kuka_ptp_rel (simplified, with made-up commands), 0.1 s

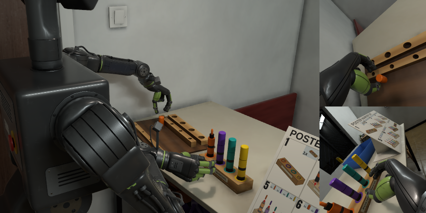R joints 32 -8 -74 76 131 107 -9, 505 35 844, 96 8 -28, 8 -100 0, 33, tips 15 23 124, 24 70 125, 6 71 125, -10 40 66, -22 39 59. L joints 81 56 -97 55 92 -39 3, 620 491 848, -1 -1 -100, -100 -6 1, 35, tips 15 -22 125, 24 -71 125, 6 -72 125, -10 -40 66, -22 -39 59. Torso joints 391. Base. Camera -148 -699 1405, 50 79 -36, 85 -53 2

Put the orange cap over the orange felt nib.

R: GRIP(32.6)
L: PTP_REL {A1 -0.71, A2 -0.17, A3 0.34, A4 -0.55, A5 0.52, A6 0.53, A7 -0.87}
L: GRIP(34.6)
